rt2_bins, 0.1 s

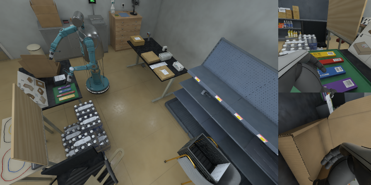R 590 -131 862, 55 -16 -82, 28 96 0, 40, tips 15 20 125, 21 75 125, 4 74 125. L 494 382 816, 71 3 -71, 5 -100 0, 32, tips 15 -15 125, 15 -79 125, 6 -43 75. Base. Camera 312 1677 2104, -42 -46 -78, -85 50 16

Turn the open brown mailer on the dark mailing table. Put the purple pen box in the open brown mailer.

0 128 128 128 128 128 128 153 128 129 128 128 127 128 128 127 128 129 128 127 128 128 128 169 128 128 128 128 128 128 128 128 128 128 128 128
